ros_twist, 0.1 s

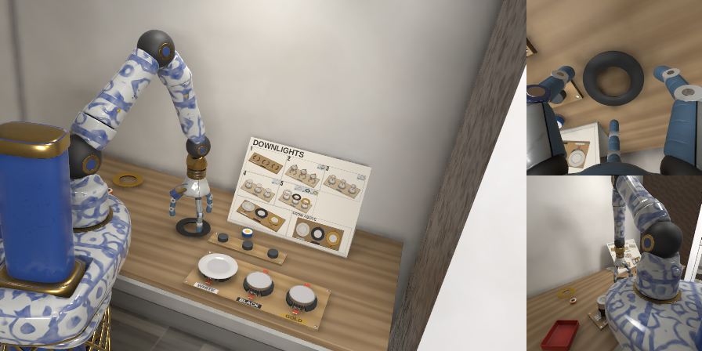R 334 -254 46, 0 -1 -100, 91 41 0, 122, tips 0 -69 147, 60 35 147, -60 35 147. Base. Camera -986 -443 899, 89 -1 -45, 5 -99 13

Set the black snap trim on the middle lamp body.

twist: {linear: {x: 0.004, y: -0.002, z: -0.031}, angular: {x: 0.00, y: 0.00, z: 0.00}}
gripper: {position: 0.123}
thumb: {thumb_x: 0.000, thumb_y: 0.000, thumb_z: 0.000}
index: {index_x: 0.000, index_y: 0.000, index_z: 0.000}
middle: {middle_x: 0.000, middle_y: 0.000, middle_z: 0.000}
cmd_vel: {linear: {x: 0.000, y: 0.000}, angular: {z: 0.00}}
